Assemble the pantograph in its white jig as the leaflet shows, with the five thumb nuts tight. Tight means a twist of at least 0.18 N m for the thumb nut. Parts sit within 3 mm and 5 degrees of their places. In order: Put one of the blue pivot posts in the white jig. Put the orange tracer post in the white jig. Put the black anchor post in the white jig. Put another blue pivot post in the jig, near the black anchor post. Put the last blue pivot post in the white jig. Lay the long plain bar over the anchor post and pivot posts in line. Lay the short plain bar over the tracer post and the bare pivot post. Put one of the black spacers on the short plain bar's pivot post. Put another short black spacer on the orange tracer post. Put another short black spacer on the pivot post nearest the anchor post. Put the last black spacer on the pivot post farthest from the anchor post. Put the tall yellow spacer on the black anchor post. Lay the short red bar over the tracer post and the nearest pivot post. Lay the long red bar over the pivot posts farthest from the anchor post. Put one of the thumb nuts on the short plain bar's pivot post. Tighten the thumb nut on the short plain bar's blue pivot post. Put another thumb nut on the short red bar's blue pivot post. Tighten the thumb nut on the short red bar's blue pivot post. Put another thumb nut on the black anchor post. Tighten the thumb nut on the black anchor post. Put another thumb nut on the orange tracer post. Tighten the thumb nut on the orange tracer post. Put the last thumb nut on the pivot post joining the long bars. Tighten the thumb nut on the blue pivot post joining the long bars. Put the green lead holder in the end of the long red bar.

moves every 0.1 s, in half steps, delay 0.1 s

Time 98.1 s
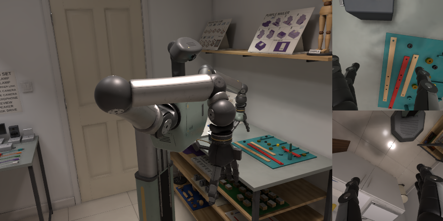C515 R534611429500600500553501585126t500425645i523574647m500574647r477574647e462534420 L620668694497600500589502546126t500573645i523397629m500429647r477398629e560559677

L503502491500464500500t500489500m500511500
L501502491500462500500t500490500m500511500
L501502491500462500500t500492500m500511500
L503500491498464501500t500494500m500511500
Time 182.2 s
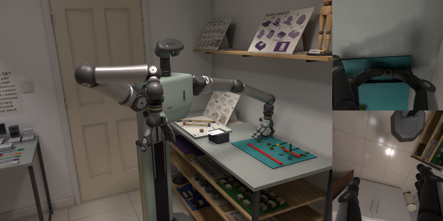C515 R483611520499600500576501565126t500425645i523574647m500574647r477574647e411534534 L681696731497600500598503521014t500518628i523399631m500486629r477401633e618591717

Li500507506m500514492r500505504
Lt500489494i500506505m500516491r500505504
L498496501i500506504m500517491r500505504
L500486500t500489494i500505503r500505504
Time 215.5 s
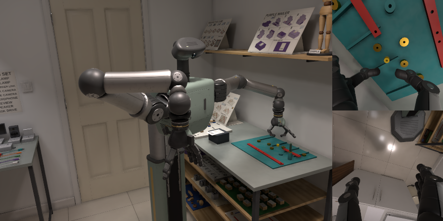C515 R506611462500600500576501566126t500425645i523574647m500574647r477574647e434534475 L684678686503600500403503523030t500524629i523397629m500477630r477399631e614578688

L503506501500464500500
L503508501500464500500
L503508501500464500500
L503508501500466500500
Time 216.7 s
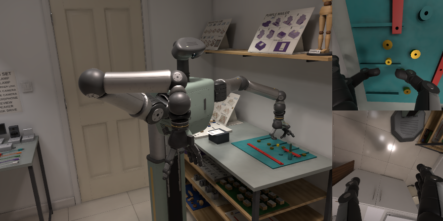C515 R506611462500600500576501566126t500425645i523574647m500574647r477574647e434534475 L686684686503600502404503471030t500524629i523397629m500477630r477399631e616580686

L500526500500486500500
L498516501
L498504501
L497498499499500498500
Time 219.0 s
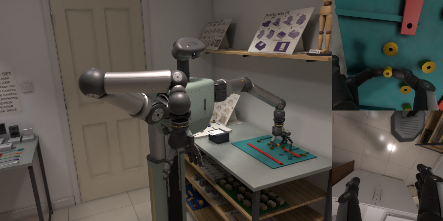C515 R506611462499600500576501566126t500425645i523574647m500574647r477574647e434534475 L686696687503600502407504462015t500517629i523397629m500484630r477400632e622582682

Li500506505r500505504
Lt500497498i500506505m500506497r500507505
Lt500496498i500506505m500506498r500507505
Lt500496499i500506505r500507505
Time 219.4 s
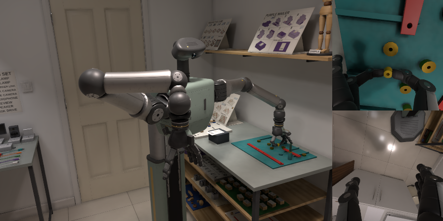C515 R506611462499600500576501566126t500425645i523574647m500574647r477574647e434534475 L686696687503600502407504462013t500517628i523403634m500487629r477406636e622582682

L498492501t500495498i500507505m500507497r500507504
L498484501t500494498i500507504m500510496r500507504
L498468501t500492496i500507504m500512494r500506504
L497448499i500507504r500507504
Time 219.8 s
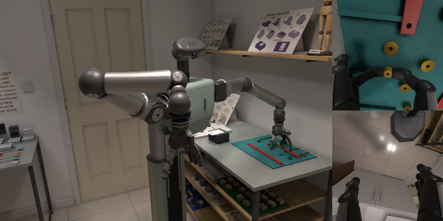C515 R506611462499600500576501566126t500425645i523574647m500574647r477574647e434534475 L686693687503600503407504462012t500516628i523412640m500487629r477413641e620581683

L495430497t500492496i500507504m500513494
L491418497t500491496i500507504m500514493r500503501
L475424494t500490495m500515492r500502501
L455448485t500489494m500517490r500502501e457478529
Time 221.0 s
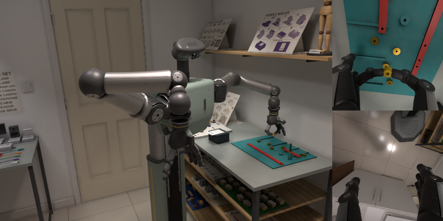C515 R506611462499600500576501566126t500425645i523574647m500574647r477574647e434534476 L674673682503600502407504462011t500515628i523421645m500487630r477422645e605574693

B493504507
B485508515
B475512523
B467516530
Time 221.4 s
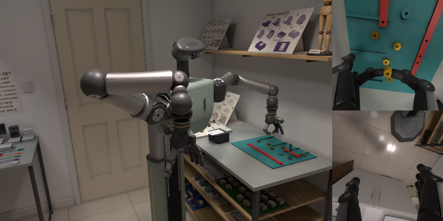C515 R509611466499600500573500568126t500425645i523574647m500574647r477574647e437534479 L670673691503600503409504460011t500515628i523421645m500487630r477422645e599574704

B460520537
B454522544
B449524549
B444526553
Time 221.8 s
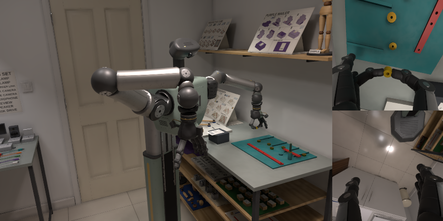C515 R517611487500600500565501576126t500425645i523574647m500574647r477574647e445534491 L651673730502600503414503449011t500515628i523421645m500487630r477422645e578574735

B440528556
B438529558
B437529559
B438529559
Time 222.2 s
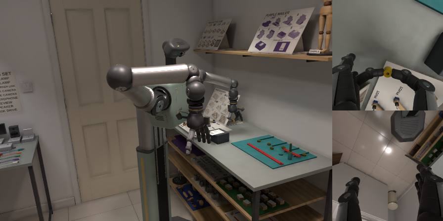C515 R526611517500600499551501586126t500425645i523574647m500574647r477574647e454534510 L617673779502600503424503435011t500515628i523421645m500487630r477422645e543574772

B438529558
B440528556
B445525552
B449524548
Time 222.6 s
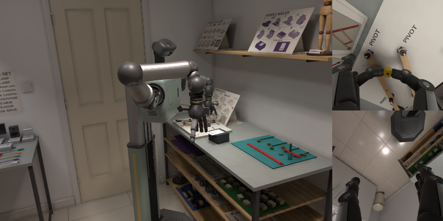C515 R529611545500600499537501593126t500425645i523574647m500574647r477574647e459534525 L579674818502600503435503424011t500515628i523421645m500487630r477422645e512574796

B455522543
B462519537
B469515530
B477511522
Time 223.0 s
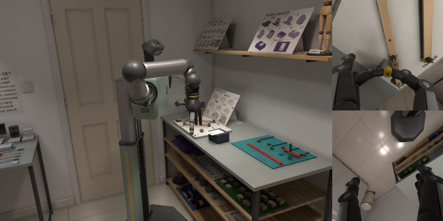C515 R528610572500600499524501597126t500425645i523574647m500574647r477574647e462534542 L538673849501600503446503416011t500515628i523421645m500487630r477422645e473574819

B485508515
B493504507
hold
hold
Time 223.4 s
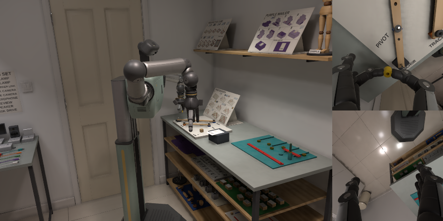C515 R527611579500600499520501598126t500425645i523574647m500574647r477574647e462534545 L527673856501600503450504414011t500515628i523421645m500487630r477422645e465574823

hold
hold
hold
hold
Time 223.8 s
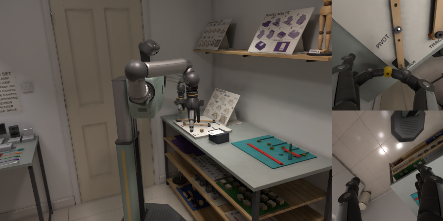C515 R528611578500600499520501598126t500425645i523574647m500574647r477574647e463534545 L528673855501600504449503414011t500515628i523421645m500487630r477422645e466574822

hold
hold
L482504485500510500500
L465510471500522500500
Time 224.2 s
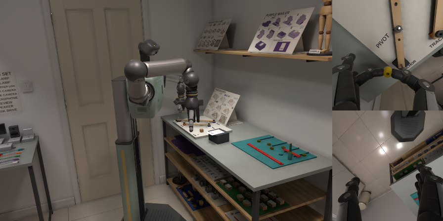C515 R527611578500600499520501598126t500425645i523574647m500574647r477574647e462534545 L527673856501600503449503414011t500515628i523421645m500487630r477422645e466574823

L455516466500526500500
L460520469499524498500
L472526478499518498500
L487528487500510500500
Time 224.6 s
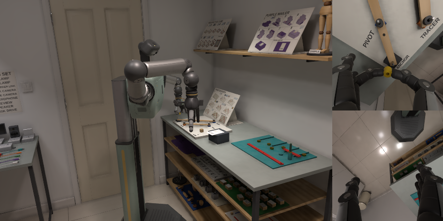C515 R527611578500600499520501598126t500425645i523574647m500574647r477574647e462534545 L519678849502600503434503425011t500515628i523421645m500487630r477422645e458573821

L496520495
L497506499
hold
hold
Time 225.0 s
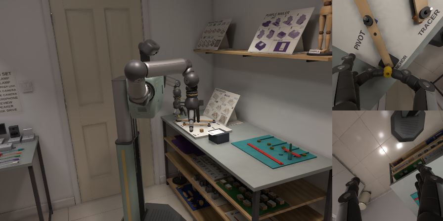C515 R528611578500600499520501598126t500425645i523574647m500574647r477574647e462534545 L518682848501600503432503427011t500515628i523421645m500487630r477422645e458573821

L497500499
L497504499
L497506499
L497506499
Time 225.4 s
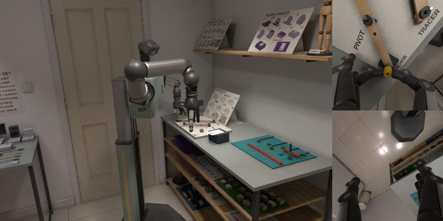C515 R527611578500600499520501598126t500425645i523574647m500574647r477574647e462534545 L518682848501600503432503426011t500515628i523421645m500487630r477422645e458573821

L497506499
L497506499
hold
hold
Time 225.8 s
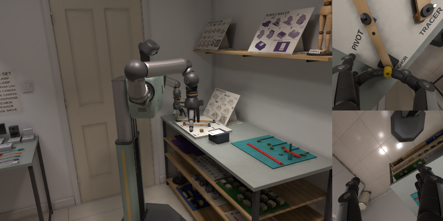C515 R527611578500600499520501598126t500425645i523574647m500574647r477574647e462534545 L518684848501600503432503427011t500515628i523421645m500487630r477422645e459573821

hold
L497506499
L497514499
L497516499502500499500
L498514501
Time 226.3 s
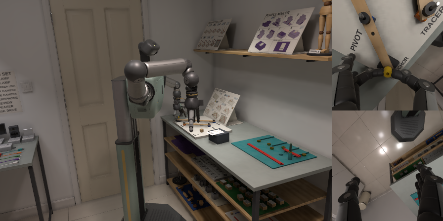C515 R527611578500600499520501598126t500425645i523574647m500574647r477574647e462534545 L518686848501600503432503427011t500515628i523421645m500487630r477422645e459574821

L498508501
L497502499t500492496m500515492r500501500
Lt500497499m500506498r500501500
Lt500501500m500500501r500499500
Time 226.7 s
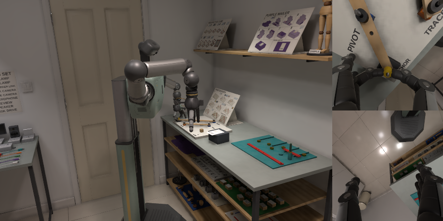C515 R528611578500600499520501598126t500425645i523574647m500574647r477574647e462534545 L518688848502600504432504427011t500515628i523421645m500487630r477422645e460574821

Lm500499500r500499500
Lt500501499
Lm500500499
Lt500501500m500500499
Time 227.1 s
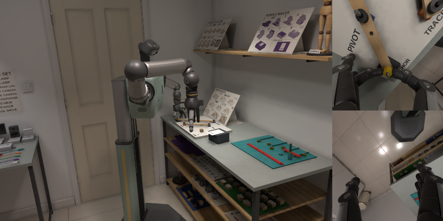C515 R527611578500600499520501598126t500425645i523574647m500574647r477574647e462534545 L518688848502600504432504427015t500517629i523421645m500485631r477421645e460574821

Lt500505500i500498499m500496499r500499499
Lt500509501i500488493m500491499r500488493
Lt500508500i500483490m500492500r500486492
Lt500505500i500483489r500486492
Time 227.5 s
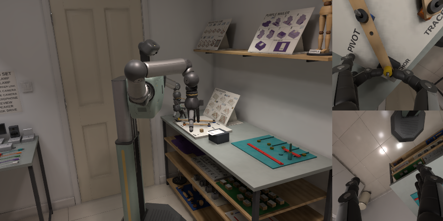C515 R527611578500600499520501598126t500425645i523574647m500574647r477574647e462534545 L518688848502600504432504427025t500522629i523415642m500480630r477416642e460574821

Lt500502500i500489492m500499501r500486491
L497494499i500494495r500489492
L497478499t500502500m500498500e489500497
L497460499m500498500r500497497e482496496
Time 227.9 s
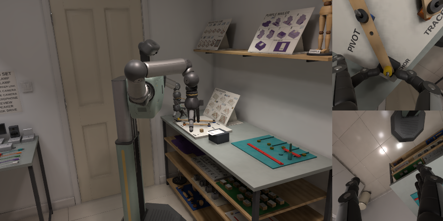C515 R528611578500600499520501598126t500425645i523574647m500574647r477574647e462534545 L518687848502600504432504427031t500525628i523403634m500477631r477400631e459574821

L497436499i500496496r500498498
L497422497r500497497
L497426499
L499444498
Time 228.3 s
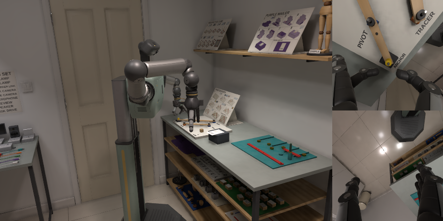C515 R527611578500600499520501598126t500425645i523574647m500574647r477574647e463534545 L518673848502600504432504427034t500527628i523402633m500475631r477400632e454570820

L497468499e499484498
Le502490499
hold
Li500496497
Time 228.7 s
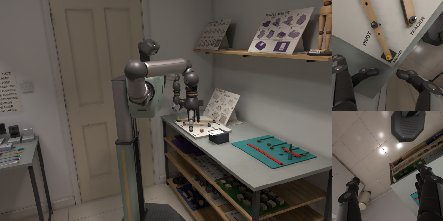C515 R527611578500600499520501598126t500425645i523574647m500574647r477574647e462534545 L518668848502600504432504426034t500527628i523403634m500475631r477400632e454568819

Lt500500501i500495496
Lt500505507i500499499m500494506r500501500
Lt500518515i500507505m500479514r500507505
Lt500534517i500519512m500462516r500517511
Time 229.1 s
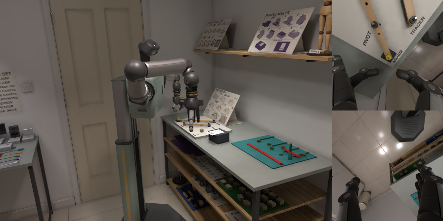C515 R527611578500600499520501598126t500425645i523574647m500574647r477574647e462534545 L518668848502600504432504426040t500529632i523401632m500472634r477402633e454568819

Lt500542511i500520512m500458510r500521511
Lt500530504i500519509m500471503r500516507
Lt500518499i500511505
Lt500509498m500496499
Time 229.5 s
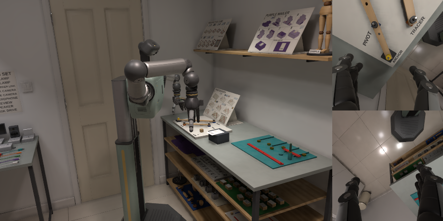C515 R527611578500600499520501598126t500425645i523574647m500574647r477574647e462534545 L518668848502600504432504426123t500569647i523423645m500428647r477425647e454568819

hold
Lt500504499
B504498497
B510494491
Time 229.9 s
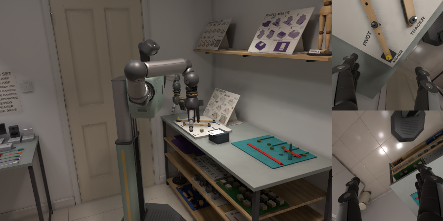C515 R527611578500600499520501598126t500425645i523574647m500574647r477574647e462534545 L518668848502600504432504426126t500575645i523426646m500426646r477426646e454568819

B518489485
B525485479
B532481473
B537477467
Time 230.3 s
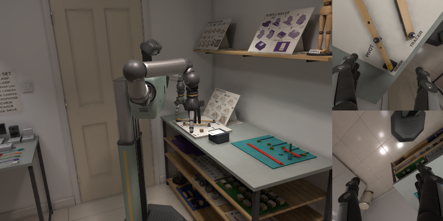C515 R528610570500600499524501597126t500425645i523574647m500574647r477574647e463534540 L530668840502600503429504429126t500576645i523426646m500426646r477426646e465568814

B542473463
B547470458
B552467455
L501496496 B554465452
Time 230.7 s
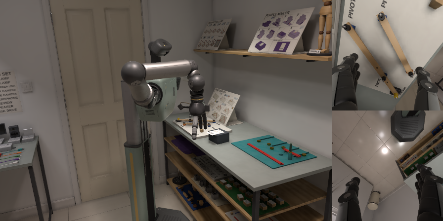C515 R531610544500600499536501593126t500425645i523574647m500574647r477574647e461534520 L567668811502600503421504439126t500576645i523426646m500426646r477426646e504568790

B557463450
B559462448
B560462447
B559462447
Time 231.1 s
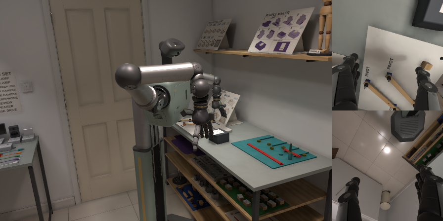C515 R530611512500600500550501587126t500425645i523574647m500574647r477574647e457534499 L606668771503600503413504452126t500576645i523426646m500426646r477426646e541568759

B559462448
B557463449
B554465452
B551467455
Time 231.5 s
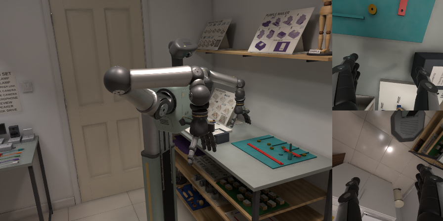C515 R524611480499600500563501578126t500425645i523574647m500574647r477574647e449534479 L639668724503600503406504466126t500576645i523426646m500426646r477426646e572568724

B546470459
B541475464
B536478469
B530482474
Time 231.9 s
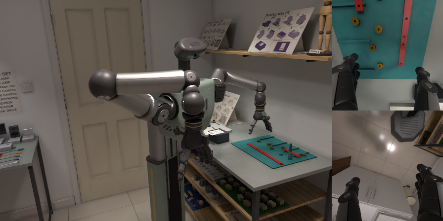C515 R515611457500600500572500570126t500425645i523574647m500574647r477574647e442534465 L659668685503600502403504477126t500576645i523426646m500426646r477426646e591568695

B522486480
B516490486
B510495492
hold
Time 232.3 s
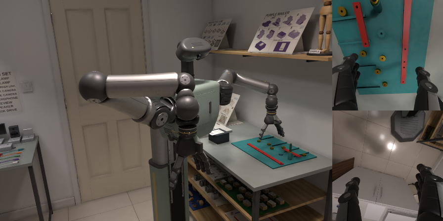C515 R510611446500600500575500566126t500425645i523574647m500574647r477574647e438534460 L666668666504600502402504483126t500576645i523426646m500426646r477426646e598568682

hold
hold
hold
hold
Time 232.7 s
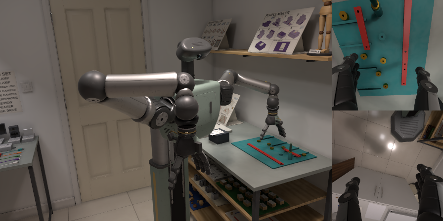C515 R510611447500600499575501566126t500425645i523574647m500574647r477574647e439534460 L667668667504600502402504483126t500576645i523426646m500426646r477426646e598568682

hold
hold
hold
hold
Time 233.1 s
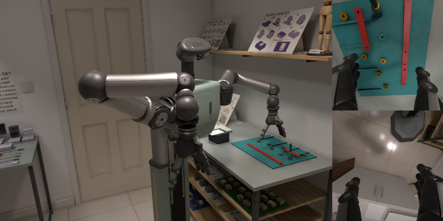C515 R510611446499600500575501566126t500425645i523574647m500574647r477574647e439534460 L667668666504600502402504483126t500576645i523426646m500426646r477426646e599568682

L502498499500512500500t500496500i500503500m500504500r500504500
L505500496500526500500t500493500i500507500m500507500r500507500
L508500493500532500500t500490500i500510500m500510500r500510500
L508500493500534500500t500489500i500511500m500510500r500511500
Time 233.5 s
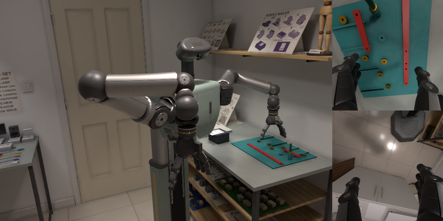C515 R510611446499600500575501566126t500425645i523574647m500574647r477574647e439534460 L668668666504600501400504495122t500571645i523431647m500432647r477431647e600567681

L509500495500536500500t500490500i500511500m500511500r500511500
L508500497500538500500t500492500i500511500m500511500r500511500
L507500496499536498500t500494500i500511500m500511500r500511500
L509500495499536498500t500494500i500511500m500511500r500511500
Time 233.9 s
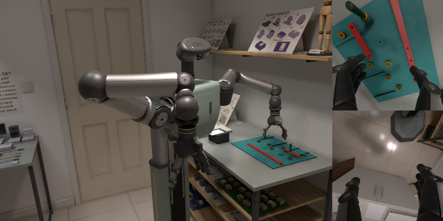C515 R510611446499600500575501566126t500425645i523574647m500574647r477574647e439534460 L670668664503600500403503522098t500560645i523444647m500445647r477445647e603566680

L509500495500536500500t500494500i500511500m500512500r500512500
L509500495500536500500t500492499i500512500m500512500r500512500e515500493
L509500495500536500500t500491499i500512500m500512500r500512500e509504497
L509498495500536500500t500490500i500512500m500512500r500512500
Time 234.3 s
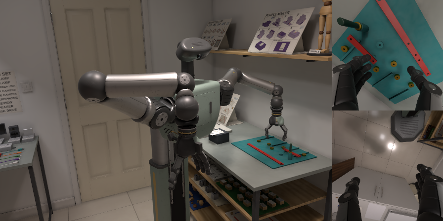C515 R510611446499600500575501566126t500425645i523574647m500574647r477574647e439534460 L673669663503600499412503547078t500553645i523457647m500458647r477458647e606566679

L507500496500536500500t500490500i500512500m500512500r500512500
L508500493500536500500t500490500i500512500m500512500r500512500
L508500493500536500500t500490500i500505500m500505500r500505500
L509500495499536498500t500490500i500505500m500505500r500505500
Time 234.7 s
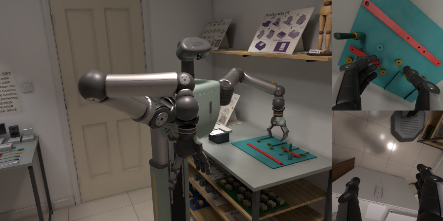C515 R510611446500600500575501566126t500425645i523574647m500574647r477574647e439534460 L675669662502600498428503570054t500543645i523471647m500471647r477472647e609565677

L509500495499536498500t500489500i500503500
L509498495500536500500t500488500
L509500495500536500500t500497499i500503499m500503499r500503499
L509500495500534500500t500491498i500506499m500506499r500506499
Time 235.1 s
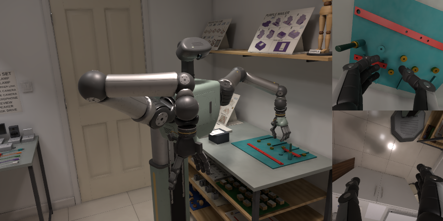C515 R510611446499600500575501566126t500425645i523574647m500574647r477574647e439534460 L677670661502600498447503585042t500533645i523474647m500474647r477475647e611564676

L509500495500534500500t500498500i500501500m500501500r500500501
L508500493500536500500t500498500r500500501
L508500493500536500500t500492498i500502499m500502499r500502499
L509498495499536498500t500498500i500498500m500498500r500498499
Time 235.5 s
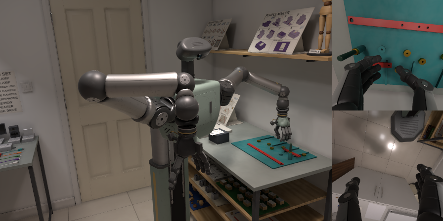C515 R510611446499600500575501566126t500425645i523574647m500574647r477574647e439534460 L680670659501600497475503597034t500528645i523476647m500477646r477476647e615564673

L509500495499536498500r500498500
L509500495500536500500e514504491
L508500493500536500500e514506491
L507500496500536500500e514506491
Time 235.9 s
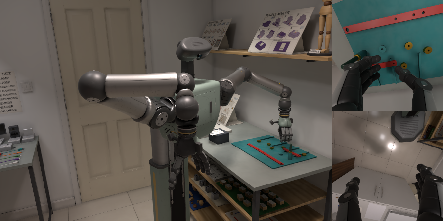C515 R510611446499600500575501566126t500425645i523574647m500574647r477574647e439534460 L682670658500600497499503600033t500526644i523475646m500476646r477475646e617564672

L509498495500536500500
L508498493500536500500
L508500493502534499500
L508500493501536497500
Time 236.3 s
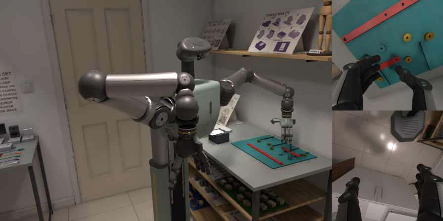C515 R510611446499600500575501566126t500425645i523574647m500574647r477574647e439534460 L685671657498600497529504596033t500526644i523475646m500475646r477475647e621564670

L509500495499536498500
L509500495500536500500
L509500495500536500500
L508500493500536500500
